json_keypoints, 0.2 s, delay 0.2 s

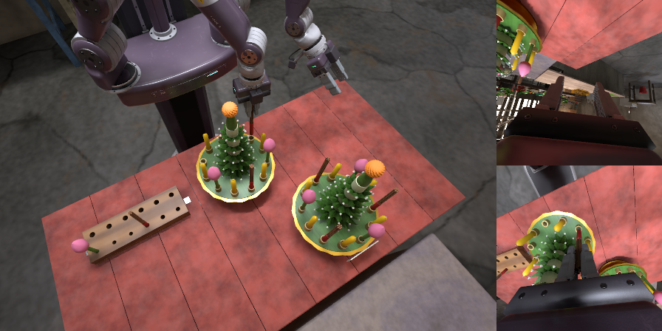R 323 118 1041, 1 1 -100, 17 99 1, 12. L 388 394 1069, 62 38 -68, -52 86 1, 56. Base. Camera 766 -149 1662, -40 23 -89, 50 86 0
{"right": {"points": [322.0, 116.9, 1161.4, 319.9, 101.5, 1041.3, 325.5, 133.5, 1041.5]}, "left": {"points": [313.6, 347.4, 1151.2, 368.6, 426.0, 1069.8, 407.9, 361.1, 1069.0]}, "base": [0.0, 0.0, 0.000]}

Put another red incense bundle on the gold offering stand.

{"right": {"points": [321.8, 114.8, 1135.4, 320.8, 105.5, 1015.3, 324.2, 125.2, 1015.5]}, "left": {"points": [313.6, 347.3, 1151.2, 368.6, 426.0, 1069.8, 407.9, 361.0, 1069.0]}, "base": [0.1, 0.1, 0.000]}
